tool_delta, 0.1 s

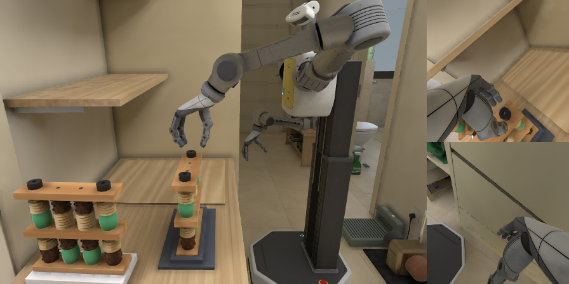R 249 608 1602, 38 93 0, -93 38 0, 104, tips 9 -10 133, 25 112 135, 7 113 135, -11 113 131. L -61 256 786, 0 100 0, 96 0 -27, 43, tips 14 -21 134, 25 -80 135, 6 -81 135, -11 -76 131. Base. Camera 1400, 0 31 95, 100 1 0

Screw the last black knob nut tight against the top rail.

R500500500500500500500i500500500m500500500r500500500 L508532476500500500516t499509500i500491500m501491500r500487500 B500500500
